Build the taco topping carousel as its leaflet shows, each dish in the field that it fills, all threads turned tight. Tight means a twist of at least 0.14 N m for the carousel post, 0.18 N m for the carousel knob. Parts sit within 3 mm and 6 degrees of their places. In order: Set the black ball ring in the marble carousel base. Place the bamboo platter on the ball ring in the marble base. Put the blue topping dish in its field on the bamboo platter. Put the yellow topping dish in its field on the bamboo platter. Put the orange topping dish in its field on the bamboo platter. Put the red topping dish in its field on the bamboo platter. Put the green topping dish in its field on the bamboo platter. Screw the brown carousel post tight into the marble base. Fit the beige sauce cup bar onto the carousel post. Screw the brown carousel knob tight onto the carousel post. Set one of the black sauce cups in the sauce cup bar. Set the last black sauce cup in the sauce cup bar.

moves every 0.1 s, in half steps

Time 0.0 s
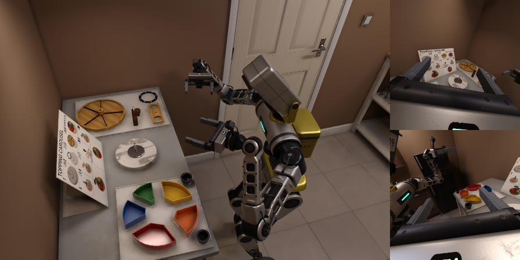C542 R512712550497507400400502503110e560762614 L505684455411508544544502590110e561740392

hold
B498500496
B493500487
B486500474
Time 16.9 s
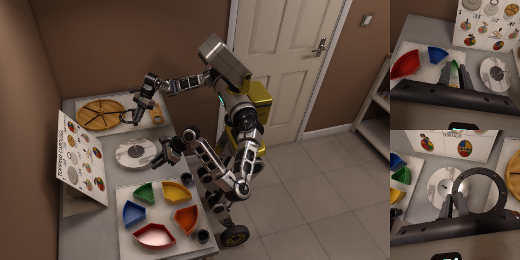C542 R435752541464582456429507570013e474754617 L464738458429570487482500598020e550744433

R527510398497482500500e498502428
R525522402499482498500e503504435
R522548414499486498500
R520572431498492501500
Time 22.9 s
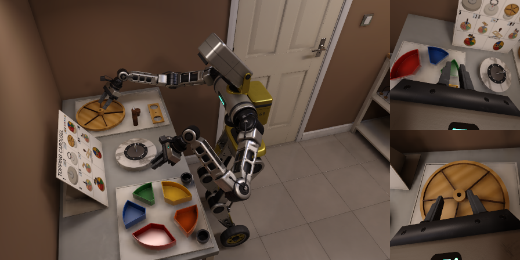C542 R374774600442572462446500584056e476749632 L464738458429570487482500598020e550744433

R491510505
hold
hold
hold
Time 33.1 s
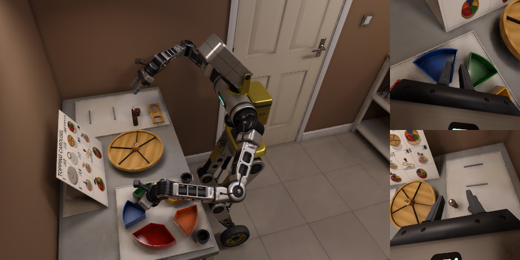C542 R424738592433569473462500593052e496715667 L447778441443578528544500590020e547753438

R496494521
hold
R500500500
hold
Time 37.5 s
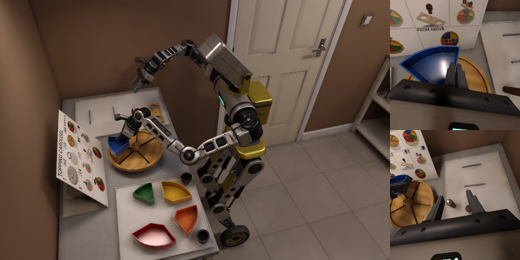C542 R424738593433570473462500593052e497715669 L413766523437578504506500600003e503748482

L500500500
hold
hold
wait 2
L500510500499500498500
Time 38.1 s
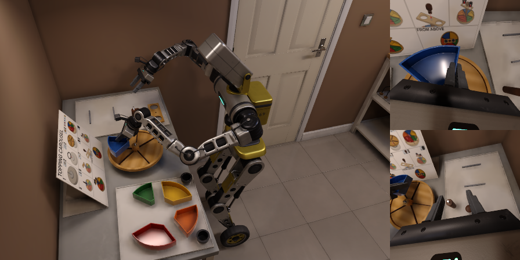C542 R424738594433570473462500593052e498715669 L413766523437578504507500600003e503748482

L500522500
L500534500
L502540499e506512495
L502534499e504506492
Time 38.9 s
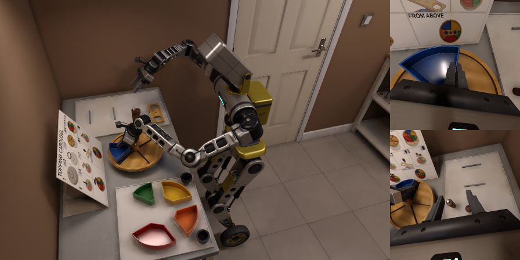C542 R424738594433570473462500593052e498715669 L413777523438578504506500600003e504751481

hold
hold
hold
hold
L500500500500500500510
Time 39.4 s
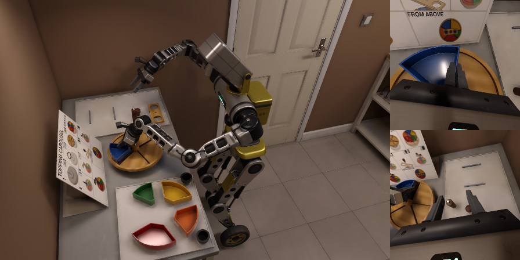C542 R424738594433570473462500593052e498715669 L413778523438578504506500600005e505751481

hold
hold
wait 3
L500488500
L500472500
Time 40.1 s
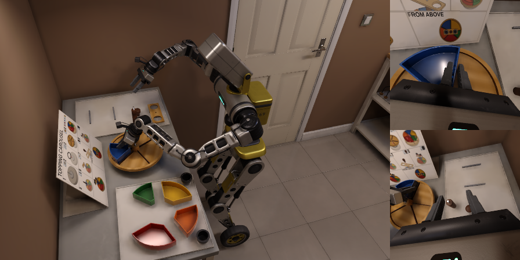C542 R424738594433570473462500593052e498715669 L413777523438578504506500600013e504751481

L500450500
L502436499499502498500
L519440488499506498500
L538456473500510500500
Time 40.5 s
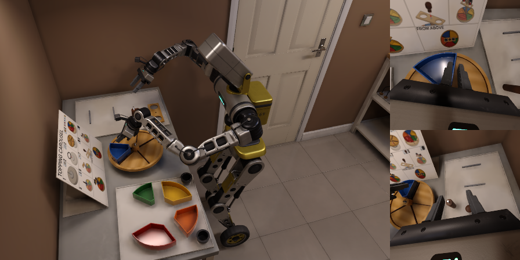C542 R424738594433570473462500593052e498715669 L414764522438579505509500600013e503746479

L559476455500518500500
L574492445500524497503
L583504441499526496500
L586512441499528496500
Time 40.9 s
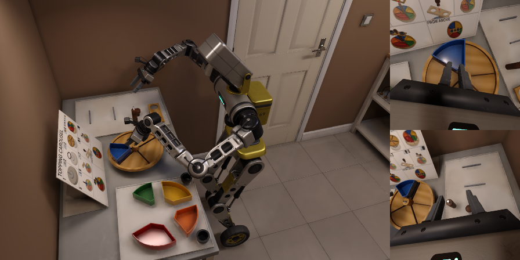C542 R424738594433570473462500593052e498715669 L430761511441579515525500597016e513749462

L586516441500526497500
L585518440499526498500
L586520438499526498500
L586520438499524496500e593508441
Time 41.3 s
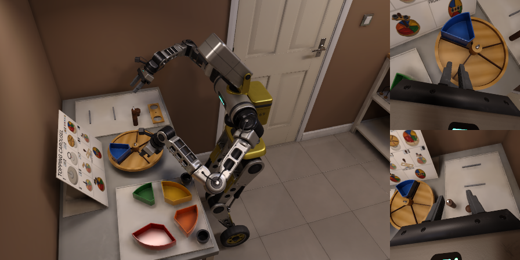C542 R424738594433570473462500593052e498715669 L449765498445580526543501590016e531752445

L585520440499524496500
L585520440500526497503
L586520438499526498500
L586520438499524498500
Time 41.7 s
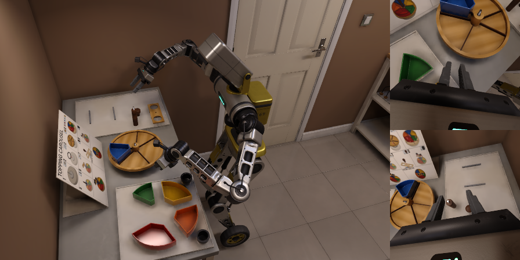C542 R424738594433570473462500593052e498715669 L468769484452581535560501580019e554750434

L586520438499524496500
L586520438499524496500
L586520438499524498500
L586518441499522498500
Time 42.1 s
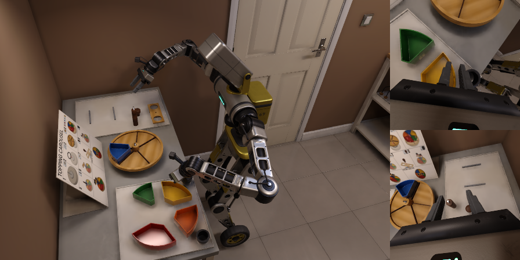C542 R424738593433570473462500593052e498715669 L487773471460582542573500568019e578733428

L575518450499518498500
L560518456499514498500
L540518469
L521514484500502500500
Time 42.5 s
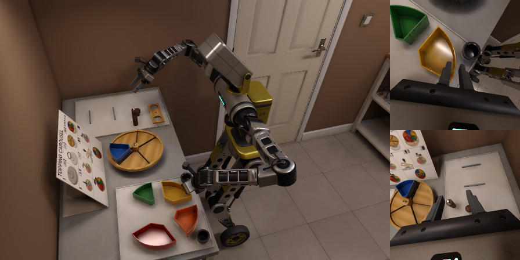C542 R424738594433570473462500593052e498715669 L500777462465582545579501561019e588710430

L508508494
L502504499
hold
hold
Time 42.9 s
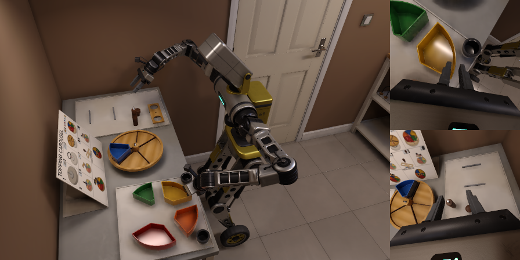C542 R424738594433570473462500593052e498715669 L501778461465582545580501561019e589710431

hold
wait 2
L501510504
L499520508
L496534511502502499500
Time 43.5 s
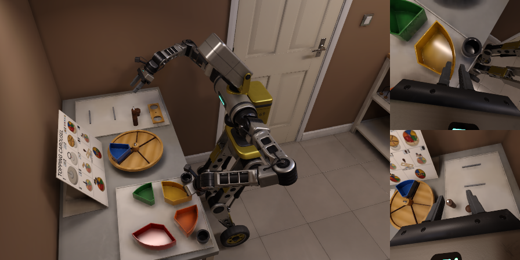C542 R424738594433570473462500593052e498715669 L501780462465582545580500561019e588711430

L493542510
L493536508
L495524504
L498512501
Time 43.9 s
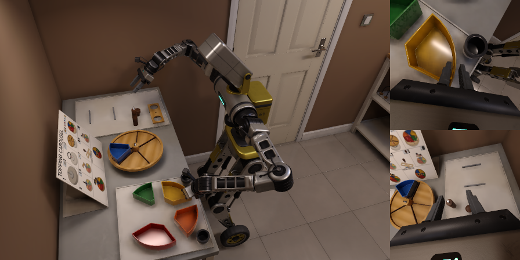C542 R424738594433570473462500593052e498715669 L500788463466582546580500560019e586718429

hold
hold
L500498500500500500481
hold
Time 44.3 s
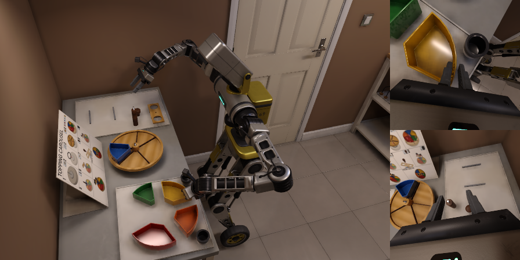C542 R424738594433570473462500593052e498715669 L500788463466582546580500560005e586718429

L500500500
hold
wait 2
L500486500500498500500
L495472504500496500500
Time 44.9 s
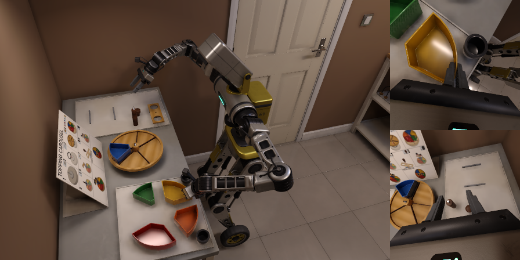C542 R424738593433570473462500593052e498715669 L500786464466582546579499561005e586717429

L479452521500492503500
L463442541500486503500
L450448556501476502500
L437460566501468502500
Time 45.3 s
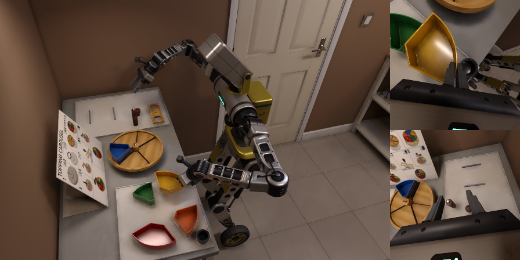C542 R424738594433570473462500593052e498715669 L491776473460582540570500571005e583725428

L429468572501464502500e412628510
L426472575501464502500
L426476577500464503500
L427478579500466503500
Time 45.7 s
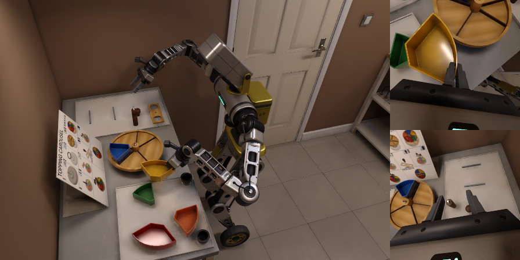C542 R424738593433570473462500593052e497715669 L475770490450582527548500588005e560750433

L428478581502466503500
L428478581502466503500
L430478579500466503500
L430478579498466501500
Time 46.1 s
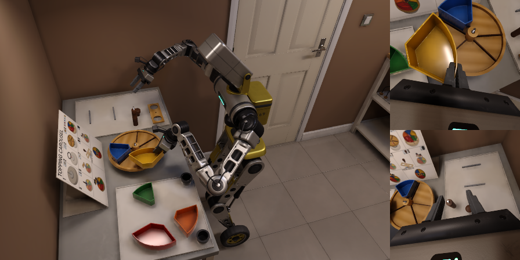C542 R424738594433570473462500593052e497715669 L459766508444582513523500597005e531757448

L430480579501466502500
L431480578501466502500e408462581
L431480578501468502500e417432572
L431478578500470503500e425418573
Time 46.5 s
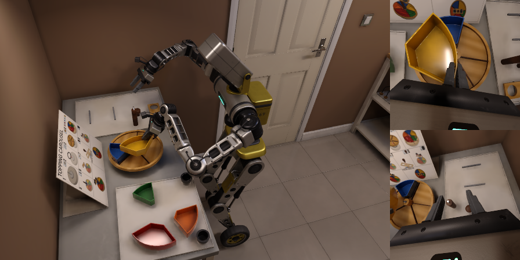C542 R424738594433570473462500593052e497715669 L443762525443582498497500600005e509748467

L431480578501470502500e435418583
L430482577501470502500e447434602
L430486577500470500500e461448616
L435494576500470500500e473446622
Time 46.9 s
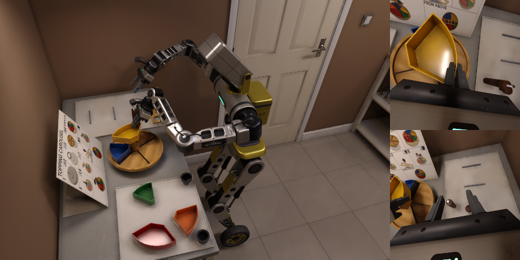C542 R424738594433570473462500593052e497715669 L428758542445582484473500596005e497733489

L444512566501478502500e488466605
L458530550500490503500e500490578
L477536526
L490532507
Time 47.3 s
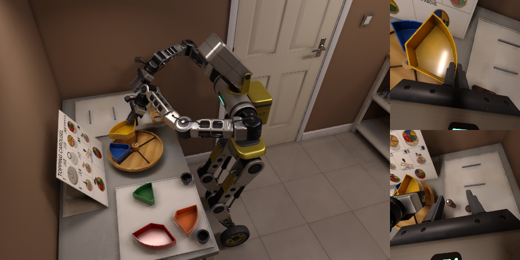C542 R424738594433570473462500593052e498715669 L421764552446581480466500594005e496729507

L497522500
Le499496498
hold
hold
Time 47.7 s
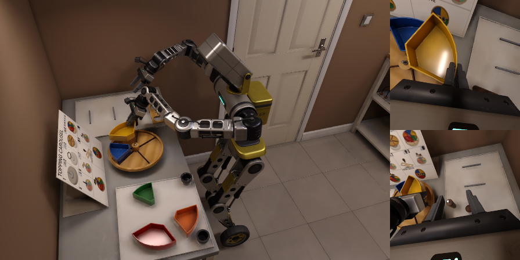C542 R424738594433570473462500593052e498715669 L420766552446582480466500594005e496729507

hold
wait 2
L503508498499500498500
L505520496498500497500
L503532498
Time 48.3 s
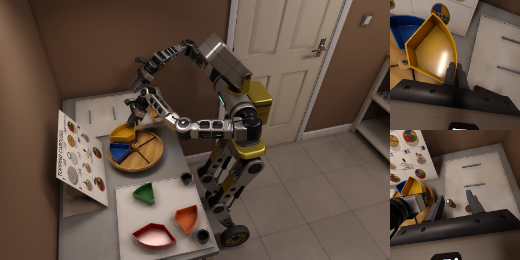C542 R424738594433570473462500593052e498715669 L421768551447582480466501594005e496730507

L500540500
L500534500
L500524500
L500516500
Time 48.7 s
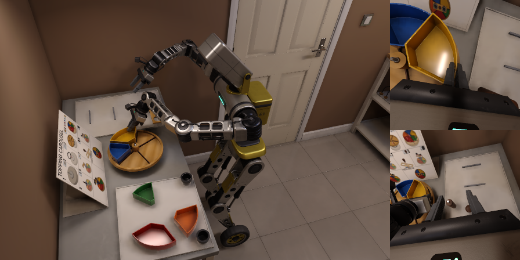C542 R424738594433570473462500593052e498715669 L421776551447582480466501594005e497734507

L500512500
L501506502
hold
L502498499
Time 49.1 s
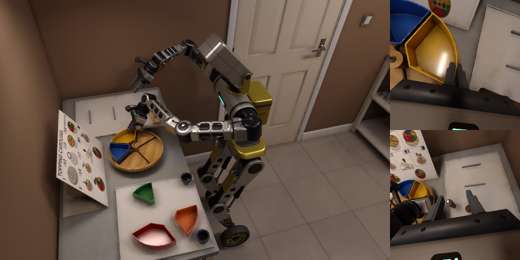C542 R424738594433570473462500593052e498715669 L421778551447582480466501594005e497735507

hold
hold
hold
L500500500500500500510
L500500500500500500508
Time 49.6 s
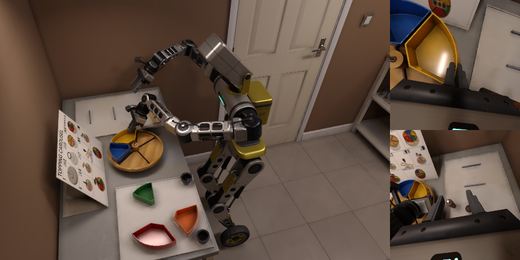C542 R424738594433570473462500593052e498715669 L421778551447582480466501594009e497735507

hold
hold
hold
hold
L500486500
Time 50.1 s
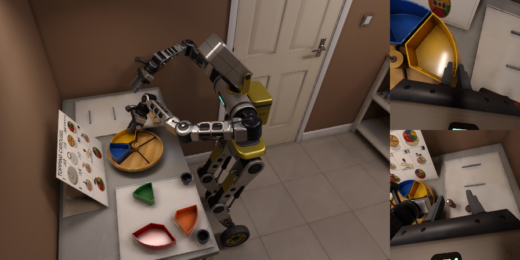C542 R424738594433570473462500593052e498715669 L421777551447582480466501594013e497735507

L500470500
L500450500
L504436495
L516440478
